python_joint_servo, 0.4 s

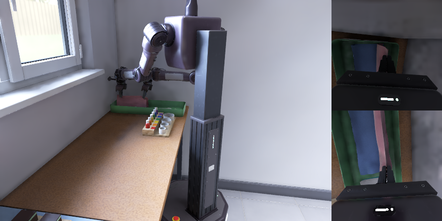R joints 17 -6 -34 76 20 -74 -30, 556 8 103, 34 4 -94, 66 -72 21, 2. L joints 35 -6 0 51 -5 -64 52, 693 139 102, 36 -13 -92, 64 -69 35, 2. Torso joints 857. Base. Camera -977 951 606, 75 -57 -33, -60 -80 1
right.servo_j([0.296, -0.113, -0.597, 1.321, 0.356, -1.300, -0.522])
right.gripper.move(0.002)
left.servo_j([0.609, -0.096, 0.002, 0.883, -0.092, -1.115, 0.908])
left.gripper.move(0.002)
torso.move(0.857)
base.move(0.000, 0.000, 0.000)

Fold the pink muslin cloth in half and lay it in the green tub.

right.servo_j([0.272, -0.125, -0.646, 1.282, 0.377, -1.250, -0.490])
right.gripper.move(0.003)
left.servo_j([0.547, -0.077, 0.026, 0.918, -0.112, -1.087, 0.892])
left.gripper.move(0.003)
